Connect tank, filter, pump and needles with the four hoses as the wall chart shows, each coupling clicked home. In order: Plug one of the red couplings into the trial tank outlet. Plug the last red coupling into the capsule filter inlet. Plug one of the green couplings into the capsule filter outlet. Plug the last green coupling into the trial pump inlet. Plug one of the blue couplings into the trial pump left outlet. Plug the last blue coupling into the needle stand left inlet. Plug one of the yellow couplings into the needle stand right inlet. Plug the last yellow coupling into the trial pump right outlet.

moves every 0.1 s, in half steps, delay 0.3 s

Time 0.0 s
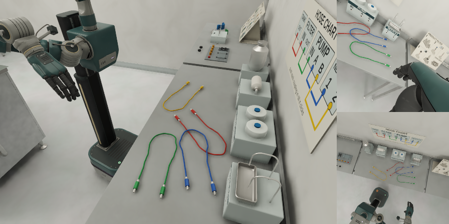C539 R409595397500600500586500449096t515488623i521606624m504606625r487607622l472604602e315563443

R502500502
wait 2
R500500502e496492500
Re496486502
Re494480502
Re496480500
R502500502e494474500
Re496470502
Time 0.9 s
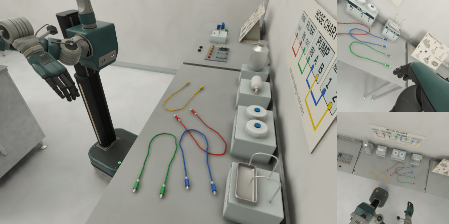C539 R409595397500600500586500449096t515488623i521606624m504606625r487607622l472604602e314560443

Re496468502
Re496468500
Re496464500
Re498462500
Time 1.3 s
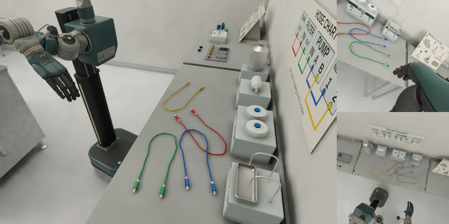C539 R409595397500600500586500449096t515488623i521606624m504606625r487607622l472604602e313554444

Re498462500
Re498462498
Re500460498
Re500460496
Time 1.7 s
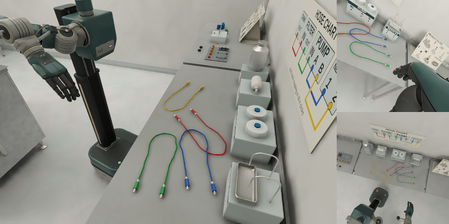C539 R409595397500600500586500449096t515488623i521606624m504606625r487607622l472604602e313546444

Re502458496
R502498502e502462494
Re502470496
Re502478496
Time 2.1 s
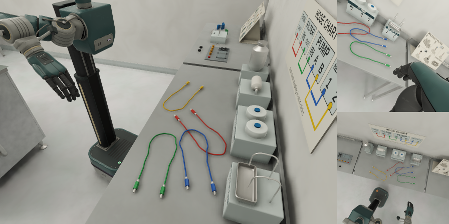C539 R409595397500600500586500449096t515488623i521606624m504606625r487607622l472604602e313537443

hold
Re500492498
hold
hold
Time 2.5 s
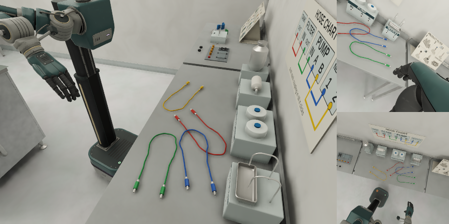C539 R409595397500600500586500449096t515488623i521606624m504606625r487607622l472604602e314532442

R502498504
hold
hold
hold
Ri499500500m500493500r500499500
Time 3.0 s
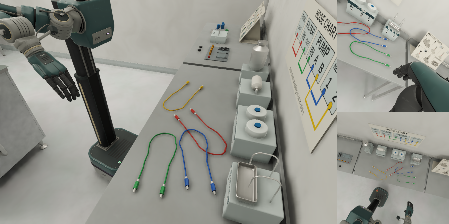C539 R409595398500600500586500449096t515488623i521606624m504606625r487607622l472604602e314531442

Ri497500500m500467494r500480501l501492504
Ri495500500m501444473r501448487l503463506
Ri495500500m502448457r502437457l507439486
Rm501471460r502457447l506446461
Rr502485460l505472455
Rm501497492r501498486l501495473
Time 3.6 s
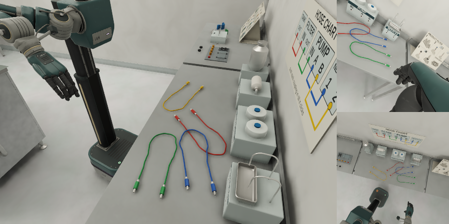C539 R409595397500600500586500449076t515488623i517605624m505552601r488555608l474566608e314531442

Rm501500494r500500498l500500491
Rr500500498
Rm500501497r500501497l500500498
hold
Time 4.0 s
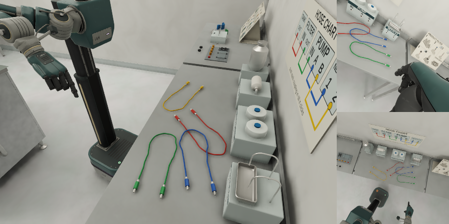C539 R409595397500600500586500449071t515488623i515605624m506543577r490539570l479539564e314531442

Rr500500498l501500498 B501502501
Rl501500498 B504509504
B509519509
Rl500500499 B514531514
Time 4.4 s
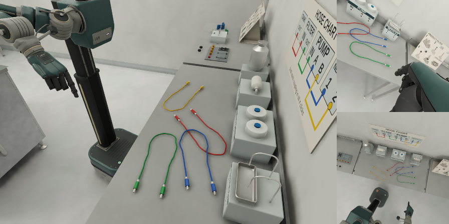C539 R409595398500600500586500449072t515488623i515605624m506544574r490540567l479539562e314531442

Rl500500499 B518542518
B522551522
B525557525
B527561527
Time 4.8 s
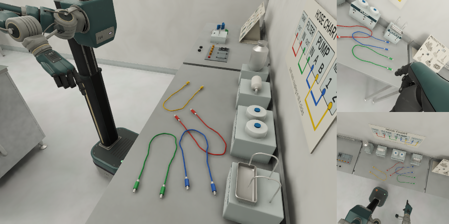C539 R419595403501600500587500451072t515488623i515605624m506544574r490540566l479539560e327531447

B527563528
R500500500 B527563528
B526561527
B524557525
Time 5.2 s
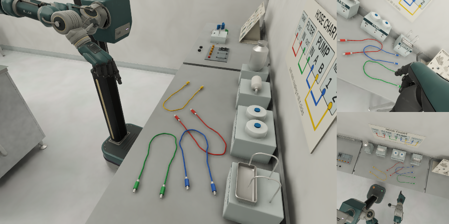C539 R454595424500600500591500458072t515488623i515605624m506544574r490540566l479539560e355531458

B522551523
B519543520
B515534515
B510524510
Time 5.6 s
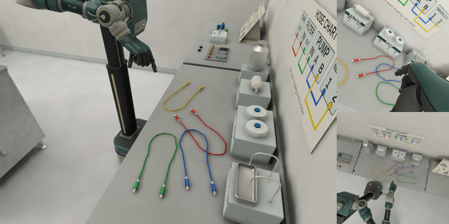C539 R482595445500600500594500465072t515488623i515605624m506544574r490540566l479539560e380531471

B505512505
hold
hold
hold
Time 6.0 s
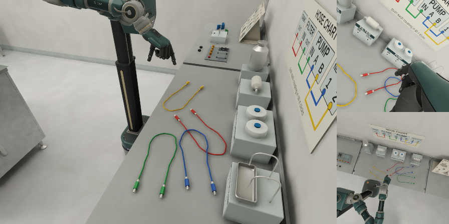C539 R494595455500600500595500468072t515488623i515605624m506544574r490540566l479539560e392531478

hold
hold
hold
hold
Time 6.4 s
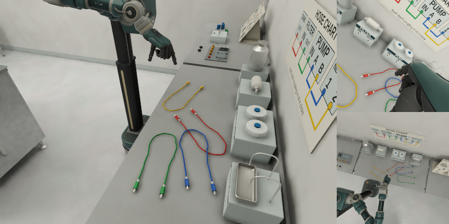C539 R493595454500600500595500468072t515488623i515605624m506544574r490540566l479539560e391531478

hold
hold
hold
hold
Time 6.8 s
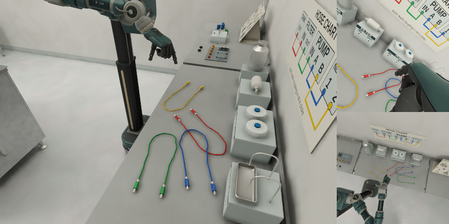C539 R494595455500600500595500468072t515488623i515605624m506544574r490540566l479539560e392531478

hold
R508520495502494500500t500504501i500490502
R517542485506488498500t500510501i500484501
R530564470514482497500t500511501i500484497
R537578457518476497500t500512500i500488491
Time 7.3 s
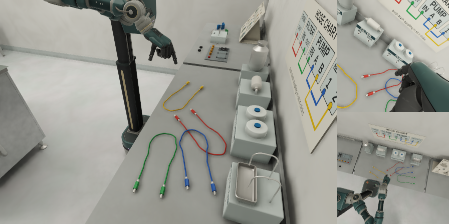C539 R494596455500600501595500470070t515488623i515603624m506544574r490540566l479539560e392532477

R545588449522468497500t500510495i501489483
R547590447524462496500t500512488i501490486
R549590449526460498500t500512483i501490491
R547592449528458500500t501510487i501490498
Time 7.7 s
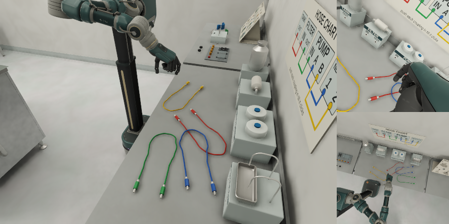C539 R502614445501599515599501489041t515505622i516580612m506544574r490540566l479539560e400545465

R545596451528458502500t501511493i501490500
R541600455526458504500t501511497i500495500
R534600468522462504500t501511499i500496500
R524598476520466505500t500502499i501496499m500500499r500500499l500501499
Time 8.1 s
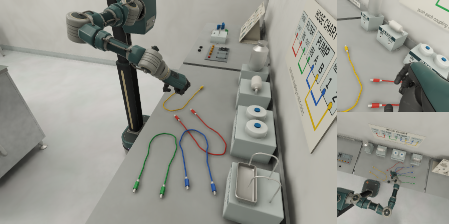C539 R510631436494594533599501515024t516518607i517569608m506544574r490540566l479539560e421563452

R513594489517472507500t500496500i500498500m500499500r500501500
R504588502513478507500t500499500m500500501
R497572510506486506500t501503500m500500501r500500501l500500501
R493552513502494502500
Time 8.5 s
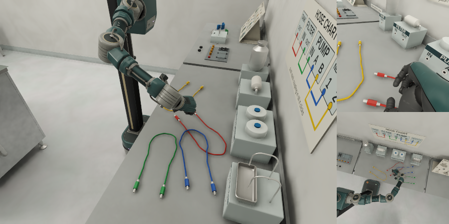C539 R516651431481588544592500539015t517524606i518565607m506544574r490540565l479539559e448581449

R493528509t500503499i500497499m500500499l500499500
R496510504t500508497i501491496m500500497r500500497l500500498
Rt500501500i500501500m500501500r499500500l501500500
Rm500500501r500500501
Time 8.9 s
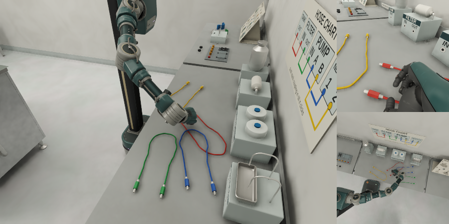C539 R515663433477586546589500545012t518527606i517565608m506543574r490540566l479539560e457589452

Ri499505502l500500501
hold
hold
R496494506
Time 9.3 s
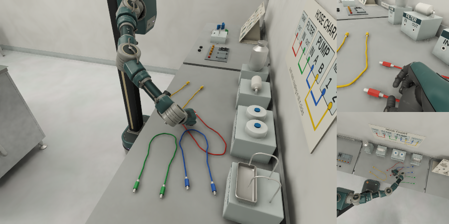C539 R515663432477586546589500545011t518529606i517565608m506543574r490540566l478539560e457589452

hold
R496496506
hold
hold
R495508510500498500500
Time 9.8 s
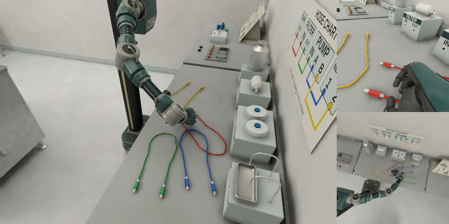C539 R515663433477586546589500545011t518528606i517565608m506543574r490540567l478539560e456589452

R491518517
R488526525500496500500
R486528525500496500500e500506502
R487526521
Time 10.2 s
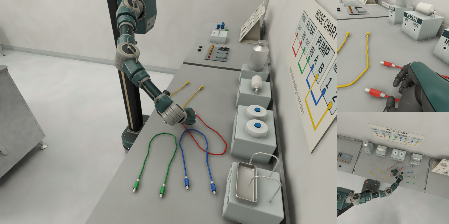C539 R514665434476586546589500546011t518528606i517565608m506543574r490540567l478539560e456590452

R493520515
R497516510
R498510506
R498506504
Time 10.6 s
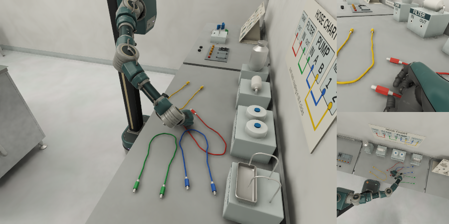C539 R512671438475585546588500548011t518528606i517565608m506543574r490540567l478539560e455590452

R496502504
Rr500500499
Rt499502501i500498501
Rt500505501i501496501
Ri501495500
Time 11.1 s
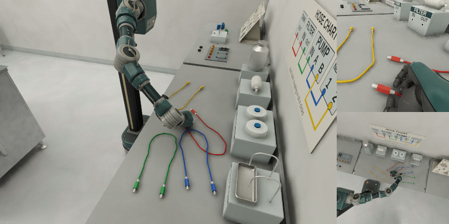C539 R512672438476586546588500547011t518528606i518565607m506543574r490540566l478539560e455591452

Ri501495500
Rt499502500i500495500
Ri500495500
Rt499502500i500495500
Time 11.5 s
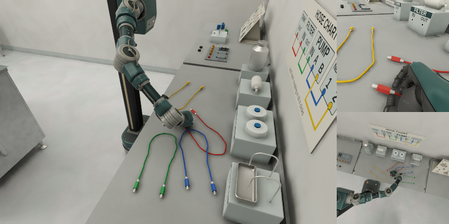C539 R512672438475586546588500547005t519532606i518561608m506543574r490540566l478539560e455591452

Rt499503500i500495500
Rt499499500i501495500
Rt500504498i501496498m500500499l501500499
Rt500510495i502491495m500500497r500500497l501500497
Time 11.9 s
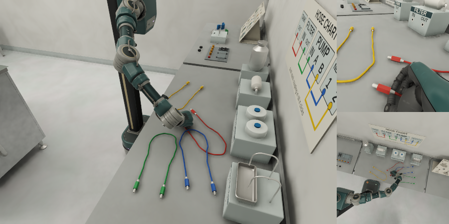C539 R512671438475586546588500547001t518534607i519556608m506543574r490540566l478539560e455591452

Rt501514493i502489492
Ri502489493m500500497r500500497
Rm500500497r500500497l501500497
Rm500500497
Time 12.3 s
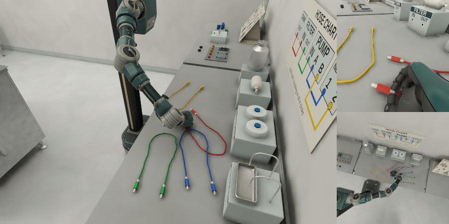C539 R512672438475586546588500547000t519535606i520553607m506543572r490540564l479539558e455591452

Rt500512494m500500497r500500497
Rm500500497r500500497l500500498
Rt501514493i503488493m500500497l500500498
Rt501517490i503485490m500500497r500501498l500501498
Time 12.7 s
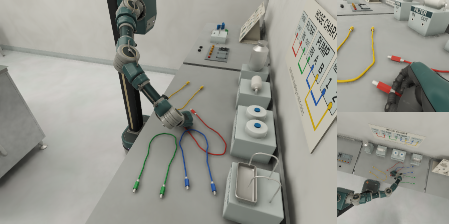C539 R512672438475586545588500547000t519536606i519553607m507543568r491540560l479539555e455591452

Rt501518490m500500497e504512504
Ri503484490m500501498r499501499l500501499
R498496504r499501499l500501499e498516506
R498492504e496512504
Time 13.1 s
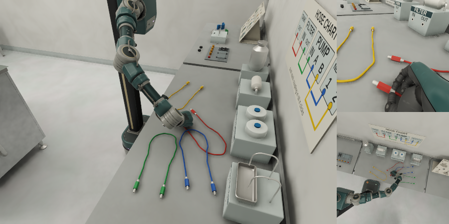C539 R512672438475586545588500548000t519536606i519553607m507544564r491540558l479540552e455592452

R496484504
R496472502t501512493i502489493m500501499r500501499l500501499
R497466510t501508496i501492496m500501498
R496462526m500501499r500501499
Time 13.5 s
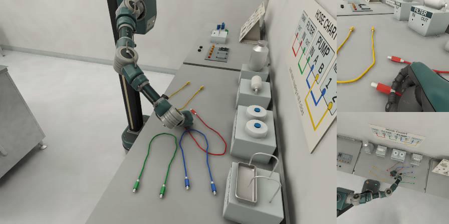C539 R512671438475586546588500548000t518537606i520553607m507544563r490541557l479541551e453593453

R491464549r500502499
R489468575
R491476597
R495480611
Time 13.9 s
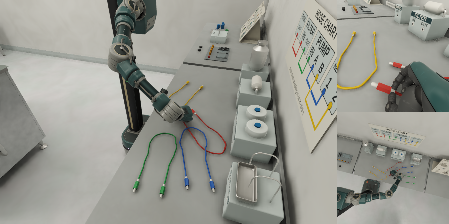C539 R511663445475586545588500548000t518536606i519553608m507546562r490543556l478542551e446587451

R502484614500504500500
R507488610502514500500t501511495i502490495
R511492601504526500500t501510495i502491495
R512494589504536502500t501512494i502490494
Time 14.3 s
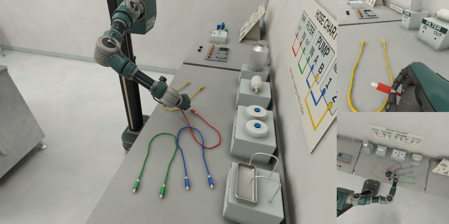C539 R511660464476586545588500547000t518536606i519553608m507546562r490543555l478542551e435580450

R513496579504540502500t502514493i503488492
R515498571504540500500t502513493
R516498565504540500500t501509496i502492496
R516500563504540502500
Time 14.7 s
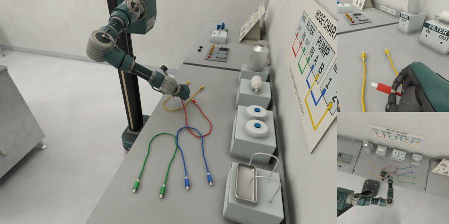C539 R514659482485584552597501526000t518537606i519553608m507546562r490543555l478542551e430575450

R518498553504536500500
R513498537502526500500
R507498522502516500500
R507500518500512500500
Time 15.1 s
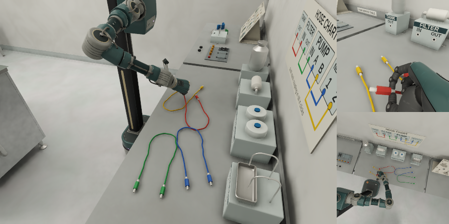C539 R518659495500583556600501499000t516537606i525552608m507546562r490543555l478542551e428573450

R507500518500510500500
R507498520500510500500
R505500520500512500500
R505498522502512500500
